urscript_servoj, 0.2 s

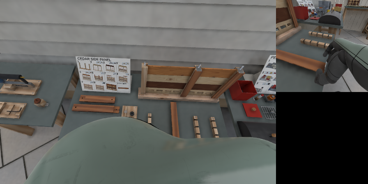R joints 99 -28 103 25 -31 14, 124 -330 751, 48 -24 -84, -46 -89 0, 34, tips 21 20 133, 21 93 135, 8 52 90, -13 48 79. Torso joints 725. Base. Head -24 60. Camera 91 -27 1688, 46 -20 -87, -40 -92 0
servoj([1.7200, -0.4907, 1.7902, 0.4327, -0.5332, 0.2367])
rq_move(180)
set_thumb([0.021, 0.020, 0.133])
set_index([0.021, 0.093, 0.135])
set_middle([0.008, 0.052, 0.090])
set_ring([-0.013, 0.048, 0.079])
set_torso([0.725])
set_base([0.000, 0.000, 0.0000])
set_head([-0.4135, 1.0454])

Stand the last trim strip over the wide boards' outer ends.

servoj([1.7165, -0.4906, 1.7900, 0.4217, -0.5309, 0.2459])
set_index([0.020, 0.093, 0.135])
set_base([0.000, 0.000, -0.0001])
